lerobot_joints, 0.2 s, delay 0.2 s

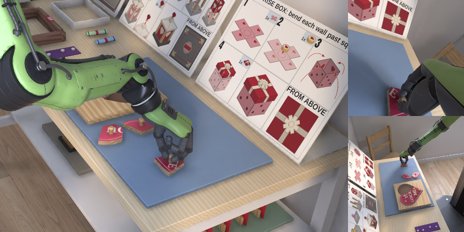R joints -19 39 95 -62 78, 343 -467 41, 0 0 -100, 50 -87 0, 4, tips 15 36 124, 24 56 126, 7 54 125, -10 40 61. Torso joints 831. Base. Camera -519 -1012 795, 71 45 -54, 58 -81 9
{"j1.pos": -19.2, "j2.pos": 38.5, "j3.pos": 95.0, "j4.pos": -61.8, "j5.pos": 77.7, "grip.pos": 5, "thumb_x.pos": 15.1, "thumb_y.pos": 35.8, "thumb_z.pos": 124.0, "index_x.pos": 23.7, "index_y.pos": 56.2, "index_z.pos": 125.7, "middle_x.pos": 6.8, "middle_y.pos": 54.2, "middle_z.pos": 125.2, "ring_x.pos": -9.8, "ring_y.pos": 40.5, "ring_z.pos": 61.0, "t1.pos": 831.4, "forward.pos": 0.0, "left.pos": 0.0, "turn_left.pos": 0.0}

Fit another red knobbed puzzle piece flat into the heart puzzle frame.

{"j1.pos": -21.7, "j2.pos": 40.1, "j3.pos": 106.5, "j4.pos": -64.2, "j5.pos": 71.9, "grip.pos": 0, "thumb_x.pos": 15.3, "thumb_y.pos": 40.2, "thumb_z.pos": 123.1, "index_x.pos": 23.2, "index_y.pos": 53.9, "index_z.pos": 124.9, "middle_x.pos": 6.6, "middle_y.pos": 52.2, "middle_z.pos": 124.3, "ring_x.pos": -9.9, "ring_y.pos": 40.5, "ring_z.pos": 61.5, "t1.pos": 831.3, "forward.pos": 0.0, "left.pos": 0.0, "turn_left.pos": 0.0}
